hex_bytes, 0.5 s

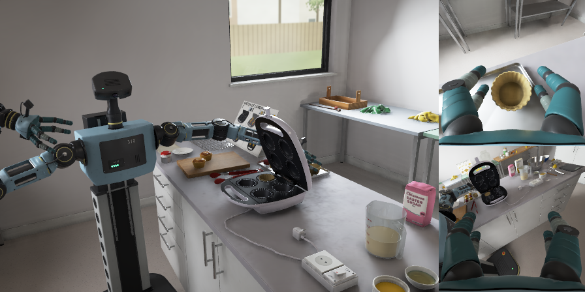R -544 294 1116, 91 41 7, -2 22 -98, 112, tips 19 -66 131, 19 66 131, -19 66 131, -19 -66 131. L 459 645 1676, 86 52 1, 1 0 -100, 82, tips 19 49 131, 19 -49 131, -19 -50 132, -19 49 132. Base. Camera 700, -1 30 95, 100 5 0

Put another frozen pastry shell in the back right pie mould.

80080080080080080000080080080080080080080080080080080080080080080080080080065E80079480180085980080082F7FD8007C6801800800800
